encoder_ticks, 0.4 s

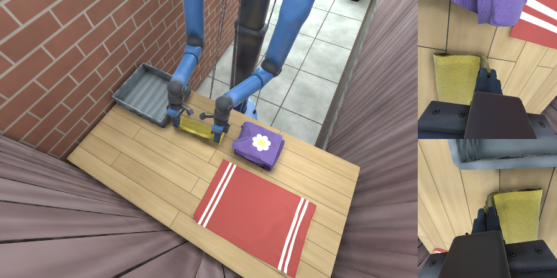R joints -16 3 97 -3 -80 99, 511 -109 72, 32 3 -95, -94 -11 -33, 6. L joints -17 -1 101 -7 -82 113, 483 123 73, 32 4 -95, 94 10 32, 4. Torso joints 766. Base. Camera 846 314 977, -35 -23 -91, -50 87 -3
1871,2077,3147,2009,1133,3177,6,1855,2031,3201,1963,1109,3335,4,766,0,0,2048

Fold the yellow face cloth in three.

1848,1954,3218,1975,1304,3213,7,1792,1916,3254,1876,1271,3428,1,766,0,0,2048
